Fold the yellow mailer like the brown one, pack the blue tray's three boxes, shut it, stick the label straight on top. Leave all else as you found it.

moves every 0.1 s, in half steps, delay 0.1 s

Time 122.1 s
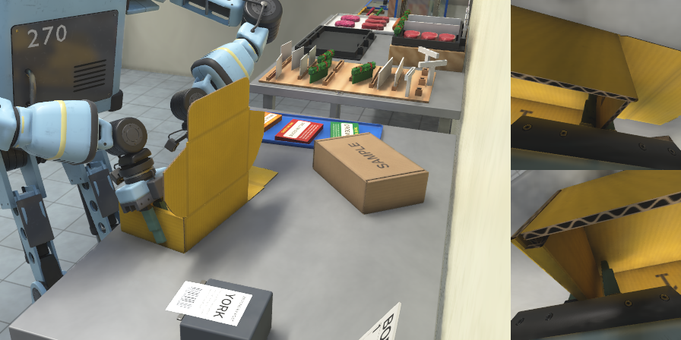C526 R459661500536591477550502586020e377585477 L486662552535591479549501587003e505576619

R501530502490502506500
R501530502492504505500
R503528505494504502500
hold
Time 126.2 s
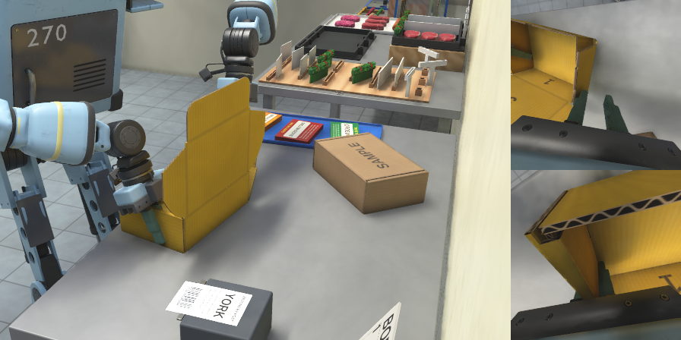C526 R458662499534592479550501586009e376585476 L490635565498592460549536579043e508559658

L478514436508498490500
L481524441510498489524
L485542443509498487500
L486554445508498483500
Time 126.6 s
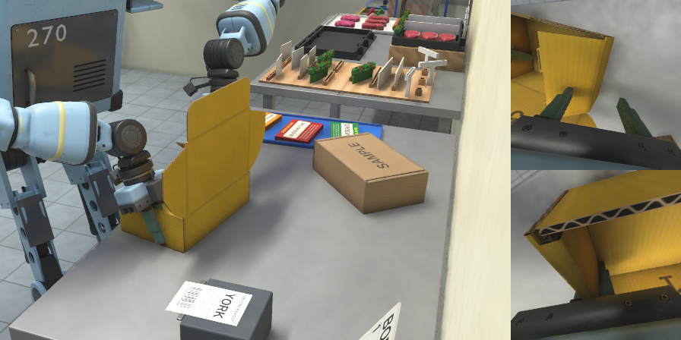C526 R458662499535592479550501586009e376585476 L485640552505594466551527582080e510561637

L497556469510496479500
L508548495512496478500
L512530504508498486500
hold
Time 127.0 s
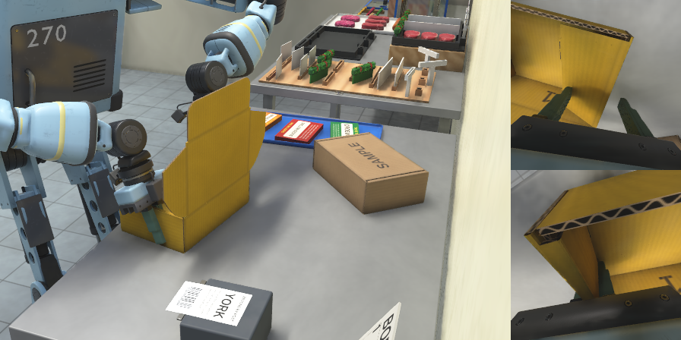C526 R458662499534592479550501586009e376585476 L485650549518595473552514584081e509567625

hold
hold
L511518502504498491484
L518534505508498483464
